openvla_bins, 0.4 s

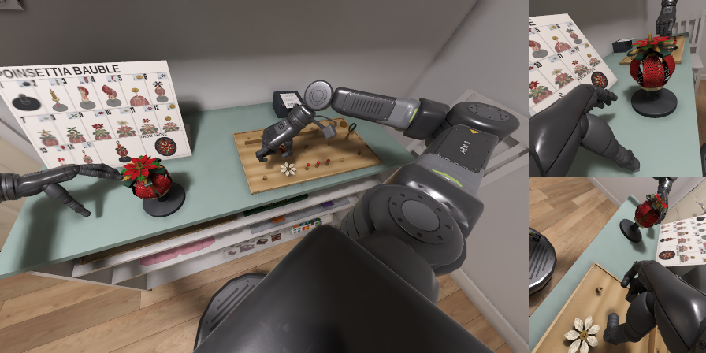R 30 -54 571, -7 58 81, -94 22 -24, 30, tips 16 16 107, 16 78 108, 6 44 74, -10 40 66, -22 39 60. L -444 48 481, 47 53 70, -48 82 -30, 96, tips 15 12 123, 21 -106 124, 4 -106 125, -13 -107 122, -28 -104 102. Base. Head -43 49. Camera 1305, 7 -59 -80

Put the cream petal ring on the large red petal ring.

165 136 158 126 140 143 79 128 128 128 128 128 128 128 128 128 128 128 128 128 128 128 128 128 128 128 128 128 255 128 128 128 128 128 128 128 128 128 128 128 128 128 128 128 128 128 128 128 128
